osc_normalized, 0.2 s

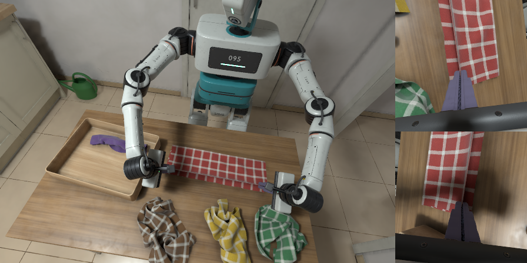R 508 -202 25, -46 23 -86, 88 -3 -47, 2. L 522 190 25, -46 -19 -86, -88 3 47, 2. Base. Camera 869 -77 800, -59 -3 -80, -14 99 6

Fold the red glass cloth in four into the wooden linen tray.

[0.000, 0.000, 0.000, 0.000, 0.000, 0.000, 0.74, 0.000, 0.000, 0.000, 0.000, 0.000, 0.000, 0.74, 0.000, 0.000, 0.000]
